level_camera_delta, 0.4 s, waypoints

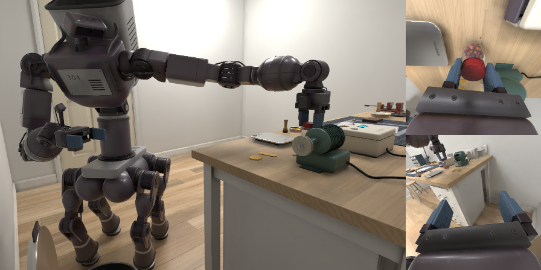R -365 182 777, 94 0 -33, -33 1 -94, 94. L 366 153 828, 0 100 -1, 49 -1 -87, 44. Camera 1005, 0 22 98, 100 1 0

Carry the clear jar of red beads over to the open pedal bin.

R500500500 L477444505500512500490
